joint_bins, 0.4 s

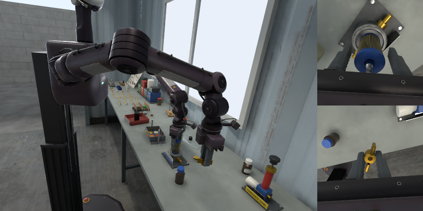R joints 112 38 -131 74 -69 23 -66, 580 -325 243, 0 0 -100, 19 -98 0, 20. L joints 90 1 -122 65 -60 12 123, 533 8 98, 0 0 -100, -57 -82 0, 68. Torso joints 828. Base. Camera 360 -848 626, 6 94 -32, 100 -4 7

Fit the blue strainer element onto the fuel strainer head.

128 128 128 128 128 128 128 3 135 132 133 135 122 129 129 158 128 128 128 128
